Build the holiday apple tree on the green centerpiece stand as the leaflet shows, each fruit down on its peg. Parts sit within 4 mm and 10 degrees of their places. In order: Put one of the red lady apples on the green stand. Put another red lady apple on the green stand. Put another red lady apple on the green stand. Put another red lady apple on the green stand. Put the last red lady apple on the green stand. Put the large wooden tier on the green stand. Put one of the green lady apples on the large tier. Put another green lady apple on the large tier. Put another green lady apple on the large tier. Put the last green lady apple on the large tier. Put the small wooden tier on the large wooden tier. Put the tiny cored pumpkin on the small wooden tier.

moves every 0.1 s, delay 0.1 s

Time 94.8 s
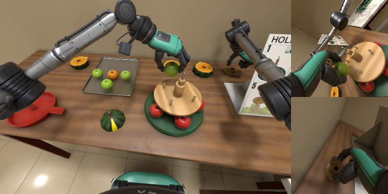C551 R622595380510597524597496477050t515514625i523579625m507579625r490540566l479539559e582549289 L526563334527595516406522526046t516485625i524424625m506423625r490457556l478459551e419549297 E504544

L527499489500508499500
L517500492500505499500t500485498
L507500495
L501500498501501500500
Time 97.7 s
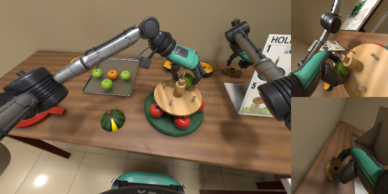C551 R622595381510597524597496477050t515514625i523579625m507579625r490540566l479539559e582549290 L537573330528595513410522537046t515485624i524424625m506423625r490457556l478459551e432554299 E504544

L500501500t501488498i499505499m500506499
L500500500t500496500i500502500m500502500
Lt500501500i500499500m500499500
L500499500t500501500i500499500m500499500
Lt500502500i500498500m500498500
L500497500t500502500i500498500m500498500
L499494500t500505500i500493500m500495500r500501501l500501501
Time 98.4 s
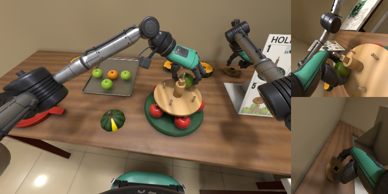C551 R622595381510597524597496477050t515514625i523579625m507579625r490540566l479539559e582549290 L537573330528595513410522537051t515487624i524422625m506421625r490457556l478459551e431554299 E504544

L497490500500499500500t500502500i500496500m500498500r500502503
L490486502500497500500t500506500i499493500m500493500r501503503l501502505
L480483504500495500500t500506500i499493500m500493500r500501506l501500504e481491498
L467484506500491499500t500505500r500500504l501500503e468492494
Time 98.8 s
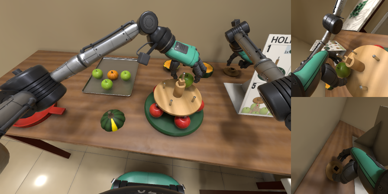C551 R622595381510597524597496477050t515514625i523579625m507579625r490540566l479539559e582549289 L535569330528595514409522535060t515491625i524416625m506416625r490460559l478460553e430552299 E504544

L457488508500488499500r500501503l500500502e460496488
L449496510500486499500r500500502e455500481
L445503511500484499500r500500502l500500502e452500475
L444510511500483499500r500500502
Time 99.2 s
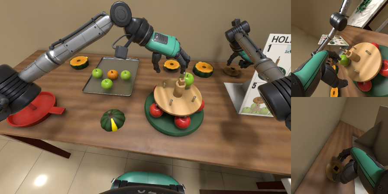C551 R622594380510597524597496477050t515514625i523579625m507579625r490540566l479539559e583549289 L518564334527595519405523520070t515496625i524411625m506411625r490460563l478460557e414550294 E504544

L445514511501483500500r500500502l501500502
L446518512501483500500
L446520512501483500500
L446522511501482499500l500501501
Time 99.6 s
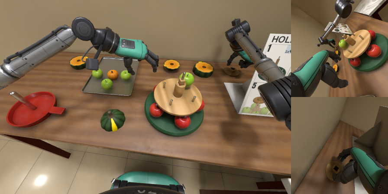C551 R622594380510597524597496477050t515514625i523579625m507579625r490540566l479539559e583549289 L494570339522594526403524495071t515496625i524411625m506411625r490460566l479460559e395550280 E504544

L447521511501482499500
L447520511501482500500e475485465
L448518512501481500500
L453516510501483500500
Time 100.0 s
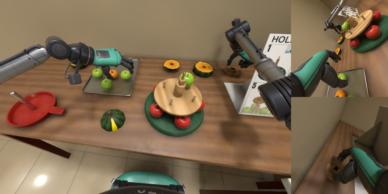C551 R622594380510597524597496477050t515514625i523579625m507579625r490540566l479539559e583549289 L471579344515593533408526470071t515496625i524411625m506411625r490460566l479461560e382546264 E504544

L460513508500486500500
L471508506500490500500
L482504504500493500500
L491502502
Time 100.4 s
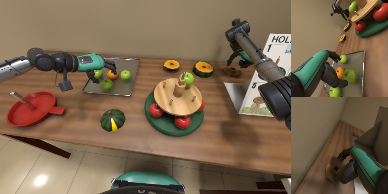C551 R622594380510597524597496477050t515514625i523579625m507579625r490540566l479539559e583549289 L453584348509593536417527451071t515496625i524411625m506411625r490460566l479461560e377541254 E504544

hold
hold
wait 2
L501502499
L500506499
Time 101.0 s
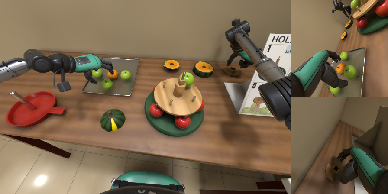C551 R622594380510597524597496477050t515514625i523579625m507579625r490540566l479539559e583549289 L451585348507593536418526449071t515496625i524411625m506411625r490460566l478461560e376541253 E504544

L500513499
L500517499
L500519499
L500520499t500498500i500503500m500503500
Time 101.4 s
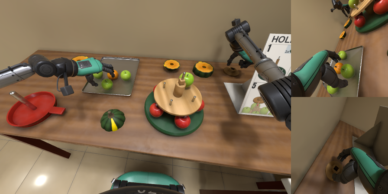C551 R622594380510597524597496477050t515514625i523579625m507579625r490540566l479539559e583549289 L451590348507593536418526449071t515496625i524411625m506411625r490460566l479461560e376542253 E504544

L500516500t500496500i500505500m500505500
L500510500t500496500m500505500
L500504500t500496500i500503500
L500501499501500500500t500497500m500502500
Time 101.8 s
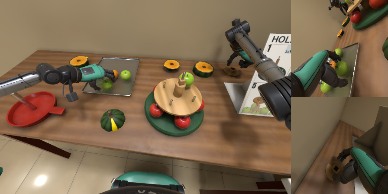C551 R622594380510597524597496477050t515514625i523579625m507579625r490540566l479539559e583549289 L451597348507593536418526449063t515493625i523415625m506415625r490460566l479461560e377544254 E504544

Lt500499500m500501500
Lt500496500i500505500m500505500
Lt500496500m500505500
Lt500496500i500505500m500505500
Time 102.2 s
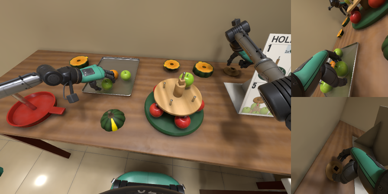C551 R622594380510597524597496477050t515514625i523579625m507579625r490540566l479539559e583549289 L451597348507593537418527449058t515490625i523417625m506418626r490460566l479461560e377544253 E504544

Lt500496500i500505500m500501500
Lt500496500i500505500
Lt500499500i500501500m500502500
Lt501493499i500503499m500505499r500499499l500499499
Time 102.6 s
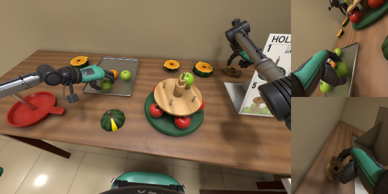C551 R622594380510597524597496477050t515514625i523579625m507579625r490540566l479539559e583549289 L451597348507593537418527449050t515487625i524422626m506421626r490460566l479461560e377544253 E504544

Lt501487498i499505499m500507498r500500497l501500497
Lt501486498i499507499m500507498l501499497
Lt501485498i499508499m500508498r500500497
Lr500500497l501500498
Lr500500497l500500498
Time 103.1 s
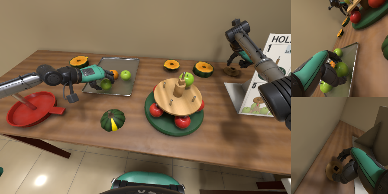C551 R622594380510597524597496477050t515514625i523579625m507579625r490540566l479539559e583549289 L451597348507593537418527449047t515485624i523423625m506423625r490460562l479460556e377544253 E504544

Lr500500497l500500498
L500497500
L501492500r500499497l500499498
L505484498
L511476496500502500500
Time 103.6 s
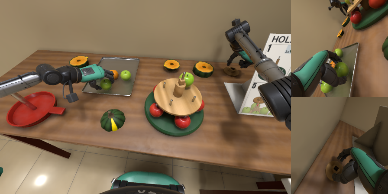C551 R622594380510597524597496477050t515514625i523579625m507579625r490540566l479539559e583549289 L451596348507593537418527449047t515485624i524424625m506423625r490460559l479460554e377544253 E504544

L520469492500504500500m500507499r500499499l500499498
L529465488500505500500
L536463486500506500500
L540463484500507500500r499499499
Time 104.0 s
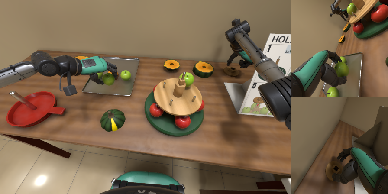C551 R622594380510597524597495477050t515514625i523579625m507579625r490540566l479539559e583549289 L459584345509593537416527453047t515485624i524424625m506423625r490459557l478459551e377543255 E504544

L542463482500507500500e510502522
L542464481500508500500
L542464481500508500500
L542465481500508500500
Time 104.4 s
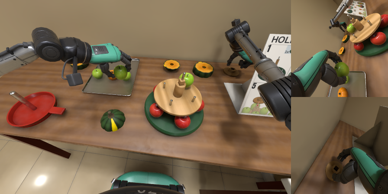C551 R622595380510597524597495477050t515514625i523579625m507579625r490540566l479539559e583549289 L477568337513593536411527462047t515485624i524424625m506423625r490458556l478458551e382544264 E504544

L543466481500508500500
L543467480500509499500
L544469479500509499500
L546472478500509500500e534491534
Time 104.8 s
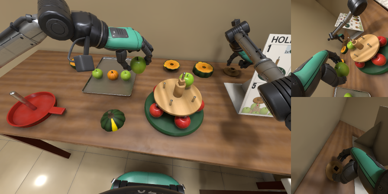C551 R622595380510597524597495477050t515514625i523579625m507579625r490540566l479539559e583549289 L495554329517593534407527473047t515485624i524424625m506423625r490458556l478458551e392545279 E504544

L547476478500509500500e538489533
L548481478500509500500e540490530
L549488477500509499500e540493525
L550495477500509499500
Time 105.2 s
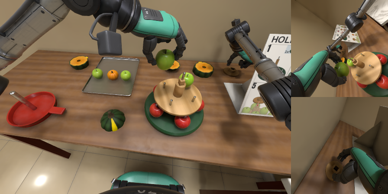C551 R622594380510597524597495477050t515514625i523579625m507579625r490540566l479539559e583549289 L516543320521593531405526486047t515485624i524424625m506423625r490458556l478458551e408541293 E504544

L545504480500508499500
L537514484500507499500
L526523489500505499500
L515530494500503499500
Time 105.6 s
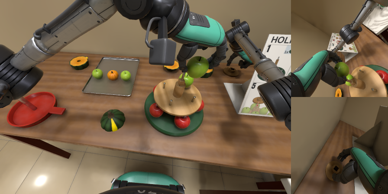C551 R622595381510597524597496477050t515514625i523579625m507579625r490540566l479539559e582549290 L535545312525593528404526497047t515485624i524424625m506423625r490458556l478458551e423541300 E504544

L507532496500502499500
L502530498
L500524500
L500516500
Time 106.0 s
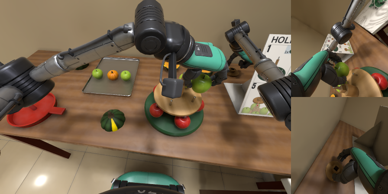C551 R622595380510597524597496477050t515514625i523579625m507579625r490540566l479539559e582549289 L540558310526593527404527501047t515485624i524424625m506423625r490458556l478458551e425548299 E504544

L500509499
hold
Lt500485498r500499500
hold
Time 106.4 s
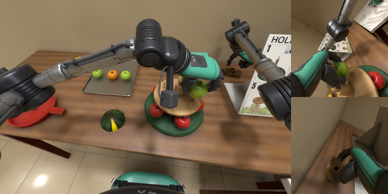C551 R622595381510597524597496477050t515514625i523579625m507579625r490540566l479539559e582549289 L540563310526593527404527501047t515485624i524424625m506423625r490458556l478458551e424551298 E504544

hold
L500500500501500500500
L500502499502500500500
L501503498503500499500
